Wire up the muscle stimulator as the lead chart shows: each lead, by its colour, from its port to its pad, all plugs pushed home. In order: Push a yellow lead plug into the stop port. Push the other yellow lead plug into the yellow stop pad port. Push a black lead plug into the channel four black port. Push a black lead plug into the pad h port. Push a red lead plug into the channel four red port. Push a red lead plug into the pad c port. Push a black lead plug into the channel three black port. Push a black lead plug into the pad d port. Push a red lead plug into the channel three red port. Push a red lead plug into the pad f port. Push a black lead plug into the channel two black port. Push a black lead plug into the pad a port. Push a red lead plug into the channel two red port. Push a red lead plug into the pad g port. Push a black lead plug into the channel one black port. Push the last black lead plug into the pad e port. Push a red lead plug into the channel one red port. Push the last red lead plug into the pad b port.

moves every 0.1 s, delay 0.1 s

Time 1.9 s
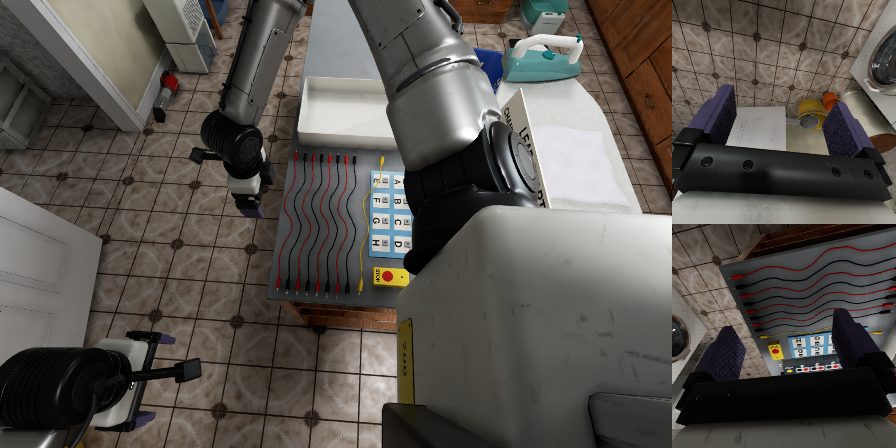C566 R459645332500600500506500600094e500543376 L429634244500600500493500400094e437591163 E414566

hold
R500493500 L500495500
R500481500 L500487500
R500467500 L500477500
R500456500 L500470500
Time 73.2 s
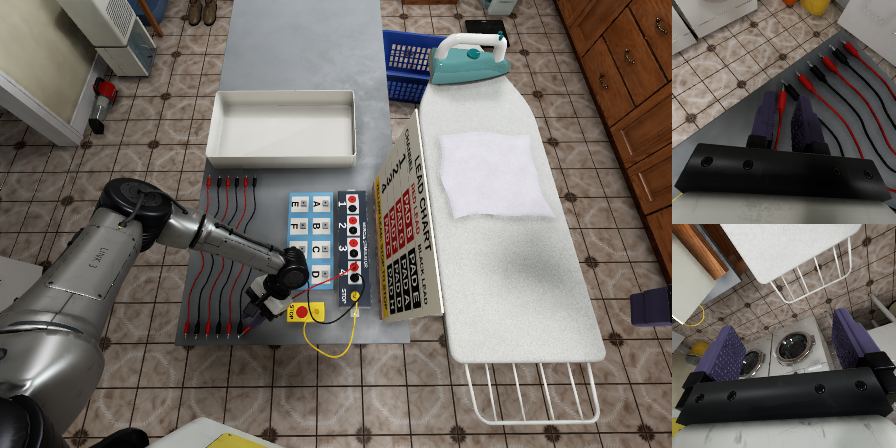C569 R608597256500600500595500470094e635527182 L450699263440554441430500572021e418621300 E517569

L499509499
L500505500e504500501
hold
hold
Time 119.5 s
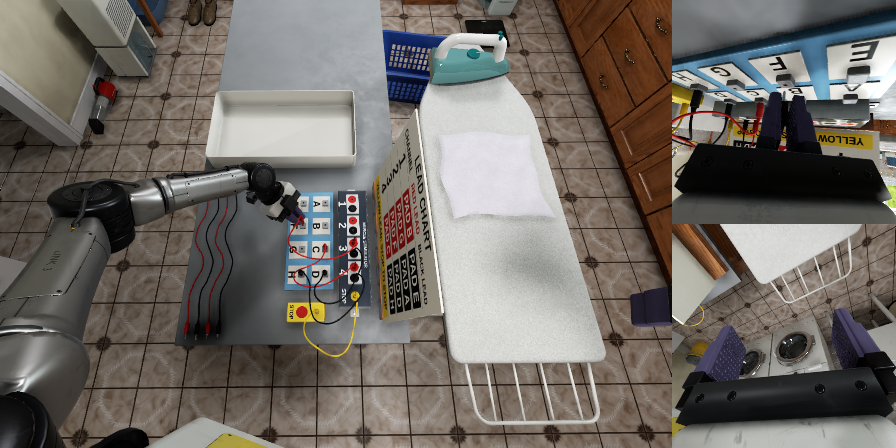C569 R608596256500600500595500470094e635527182 L478700332548583473549500587010e405616299 E517569

L500502500
L499504501
L499505500
L500505500
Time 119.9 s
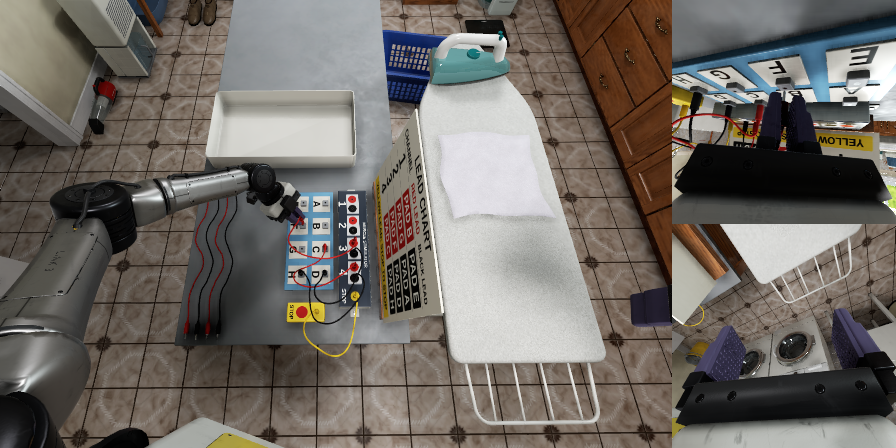C569 R608596256500600500595500470094e635527182 L477701332548583473549500587010e405617299 E517569

L500506500
L500508500
L500510500
L500512500
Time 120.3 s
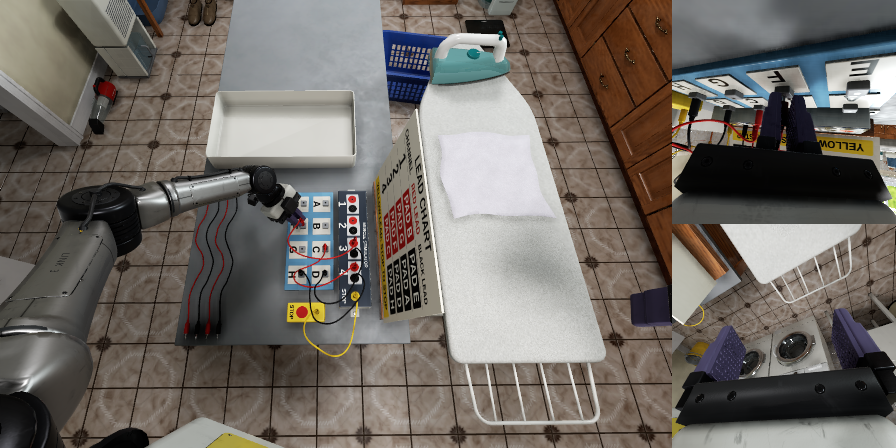C569 R608597256500600500595500470094e635527182 L478704332549583472550500587010e407619298 E517569

L500510500
L500506500
L500502500
L500500500
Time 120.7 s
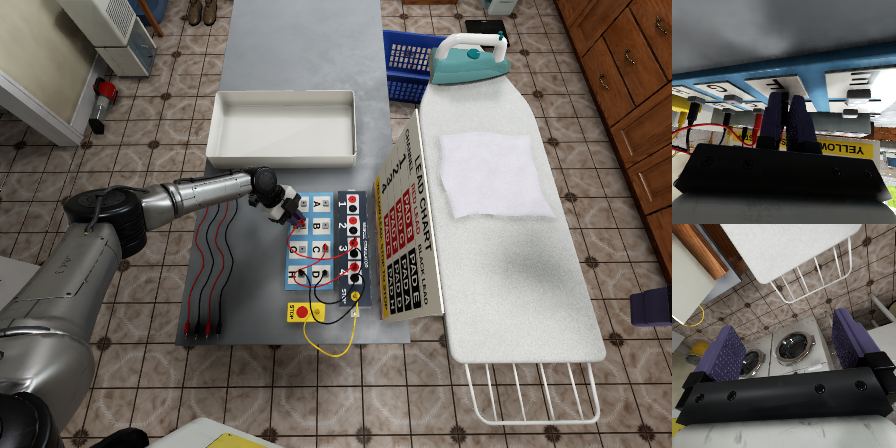C569 R608597256500600500595500470094e635527182 L478705332549583472550500587010e408619298 E517569

L500499500
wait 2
L500499500500500500514
L500499500500500500511
hold
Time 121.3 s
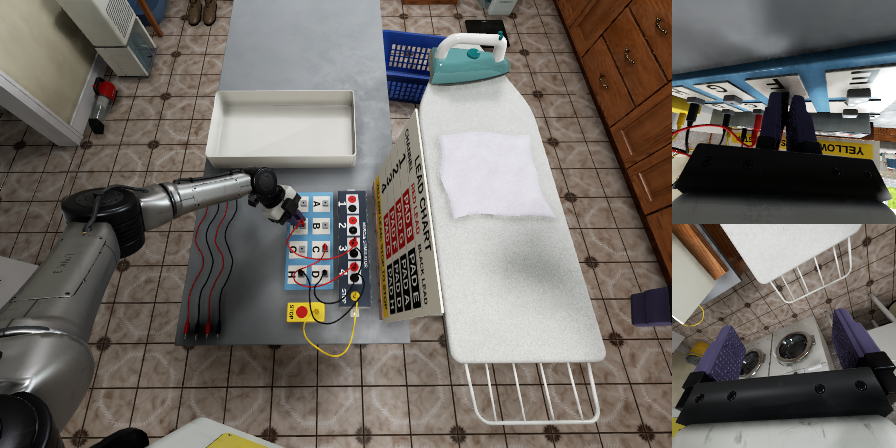C569 R608596256500600500595500470094e635527182 L478705332548583473549500587010e407619298 E517569

hold
hold
hold
L498495501
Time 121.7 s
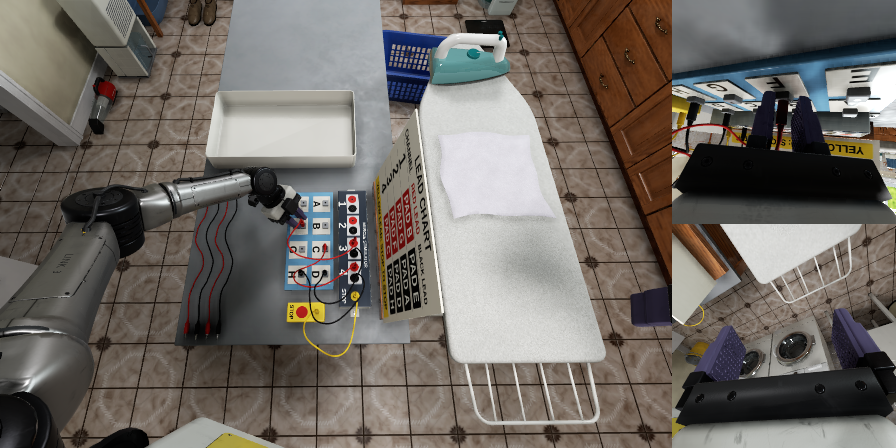C569 R608596256500600500595500470094e635527182 L478705332548583473549500587021e407619298 E517569

L494485503
L489473506501501501500e484480506
L485464509503502502500
L483459512509505505500
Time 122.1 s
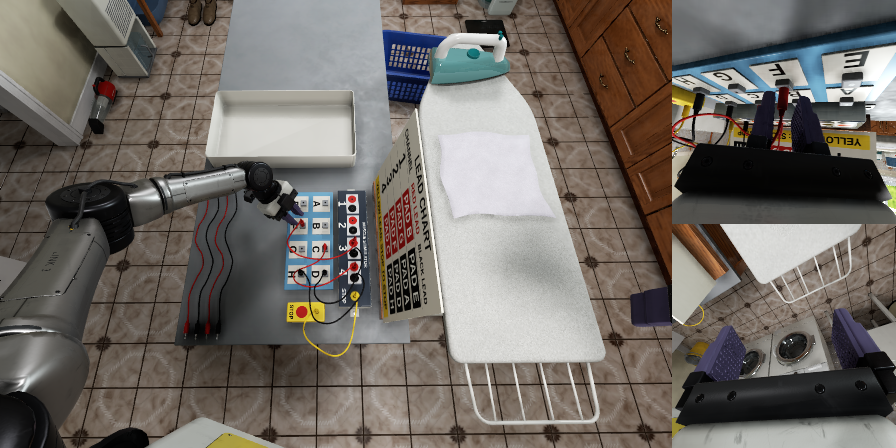C569 R608596256500600500595500470094e635527182 L474696334547584474550499587021e400611300 E517569

L481459512516509510500
L479462513521511512500
L477467514522511513500
L474476515522511514500
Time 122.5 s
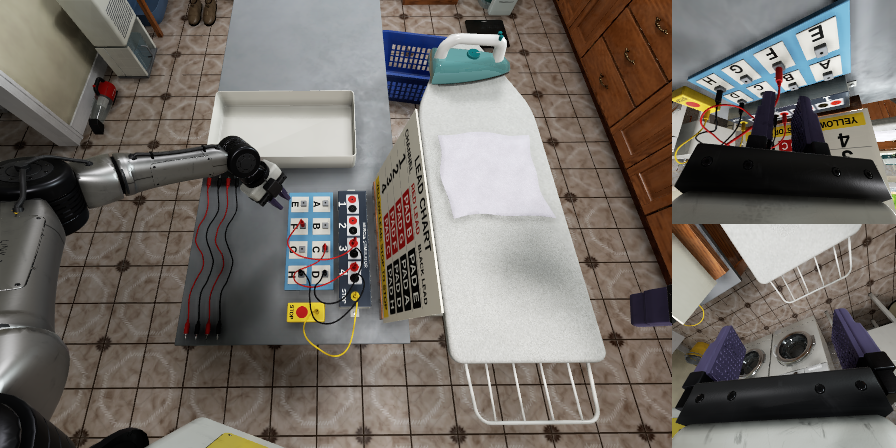C569 R608597256500600500595500470094e635527182 L465679339531595492562486577021e390597301 E517569

L471486516522512514500
L470495515522512513500e487488495
L470502514522512513500e488492494
L471506514522512513500
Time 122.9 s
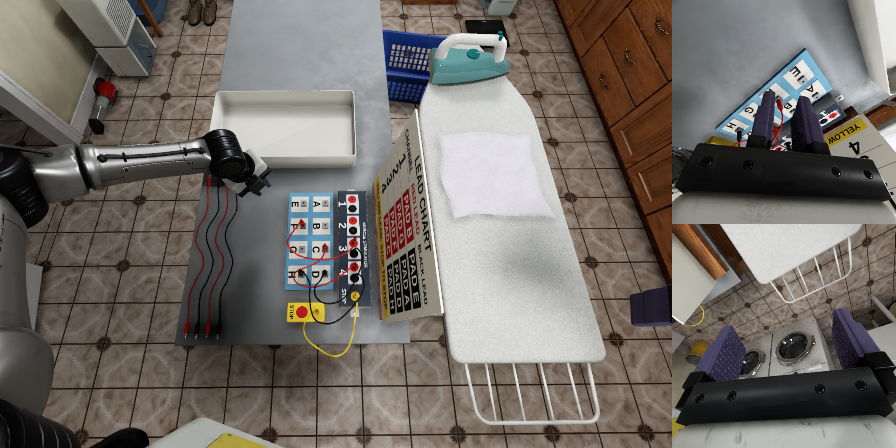C569 R608597256500600500595500470094e635527182 L453674346513597522578477558021e384591299 E517569

L472508514522511513500
L473511513522511513500
L475513512522511513500
L476515512522511513500
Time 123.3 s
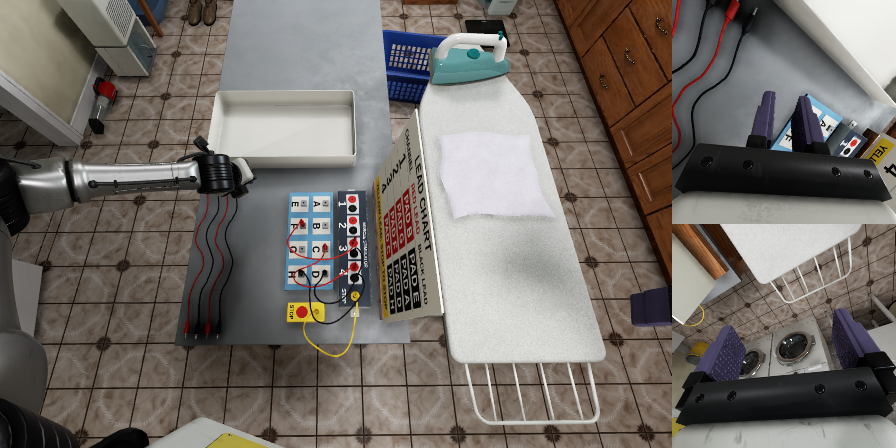C569 R608596256500600500595500470094e635527182 L440677352501586551591478535021e380594295 E517569

L477518513522511513500
L479522513521510512500
L482526513521510512500
L485528512519510511500
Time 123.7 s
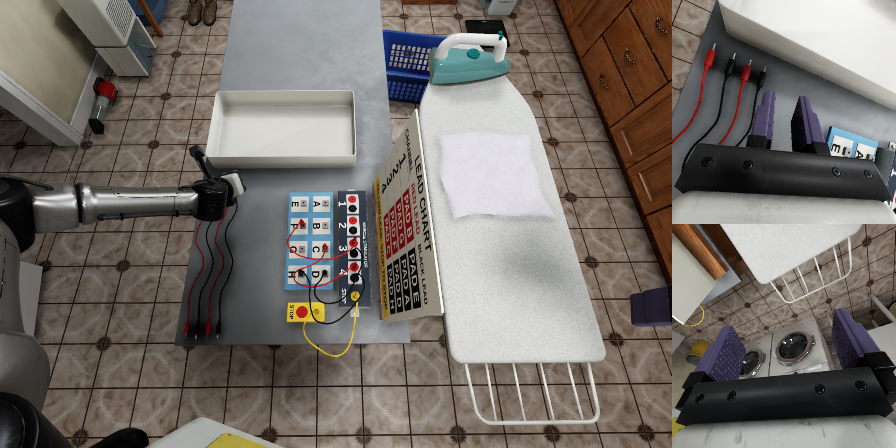C569 R608596256500600500595500470094e635527182 L431686358497564576598488514021e381603291 E517569

L489528510517509510500
L493526507512506507500
L496523504506503503500
L498518503
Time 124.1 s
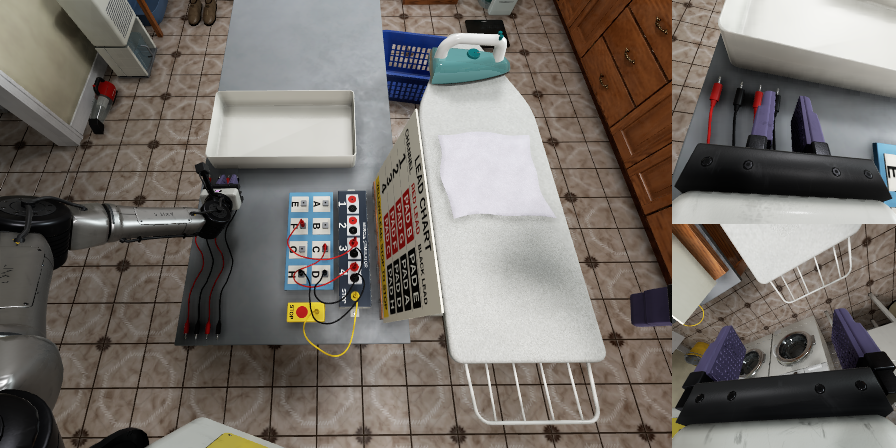C569 R608596256500600500595500470094e635527182 L427698362500546589600500501021e387613290 E517569

L499512502
L500507501
hold
hold
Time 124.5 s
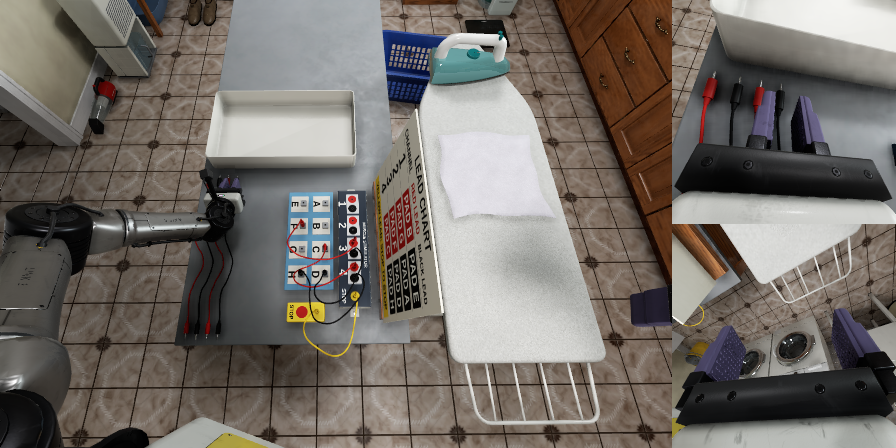C569 R608596256500600500595500470094e635527182 L426702363500545589600500500021e389616289 E517569

hold
L499505511500500501497
L498510520e518507507
L500512516500499500500e518508506
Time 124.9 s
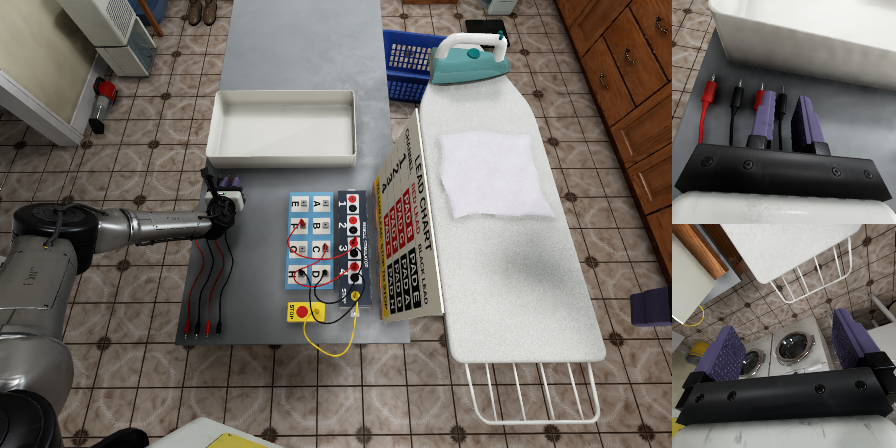C569 R608596256500600500595500470094e635527182 L426705367500545589600500500018e393618291 E517569

L500512507
L500510501
L500504500
hold
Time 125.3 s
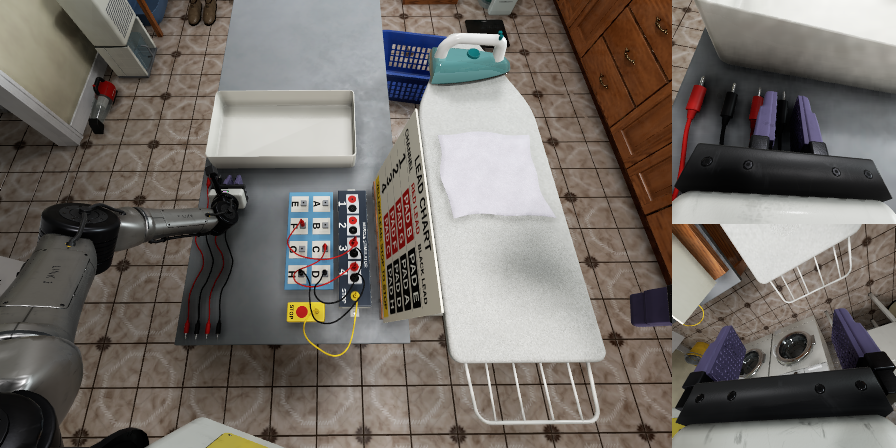C569 R608597256500600500595500470094e635527182 L426708369499546589600500501018e397620291 E517569

hold
L500501500500500500482
hold
hold
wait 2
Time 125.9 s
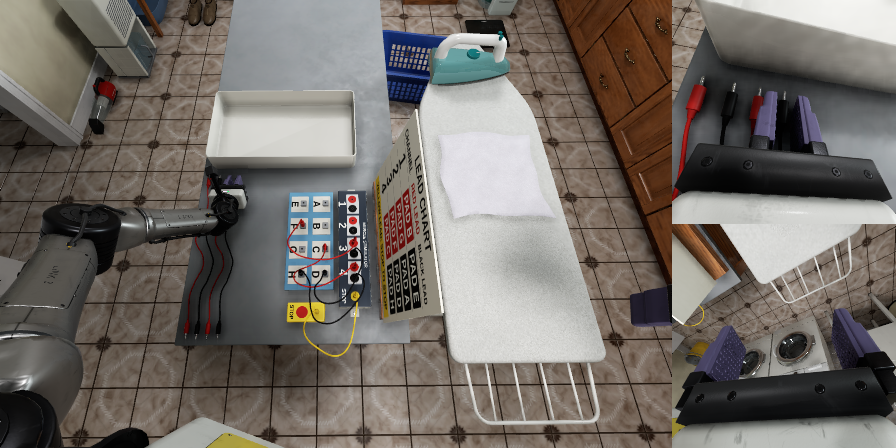C569 R608597256500600500595500470094e635527182 L426709369499546589600500501011e397621291 E517569

hold
hold
hold
L501491499499500498500
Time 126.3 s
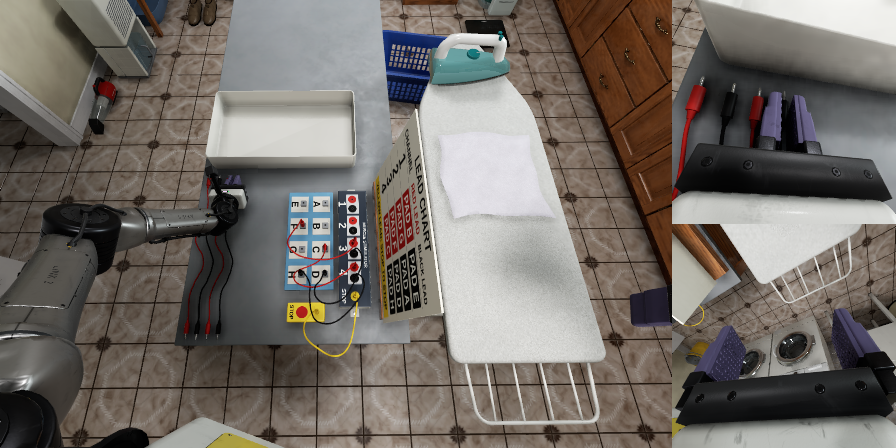C569 R608597256500600500595500470094e635527182 L426709369499545589600500501010e397621291 E517569

L504480497498499496500
L511469496495496492500
L521464492492494487500
L530463488489493484500
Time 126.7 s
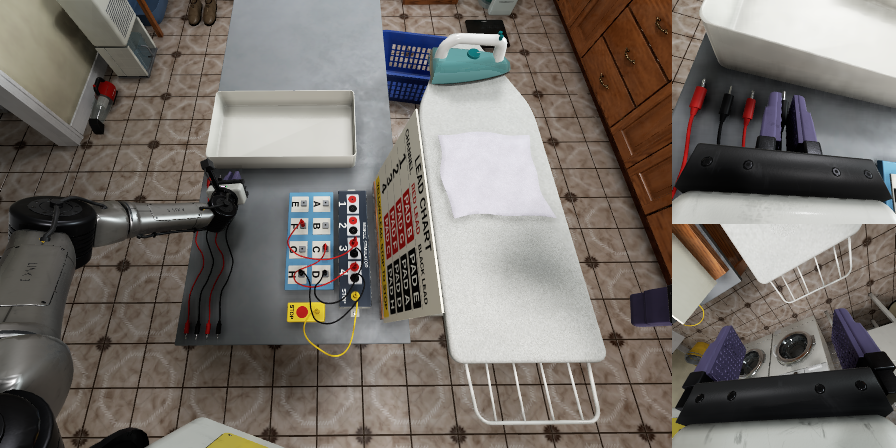C569 R608597256500600500595500470094e635527182 L431696367500552585599488507010e389612292 E517569

L535465484487493482500
L540468483485493481500e493477508
L542471482483493481500
L543475481481493482500
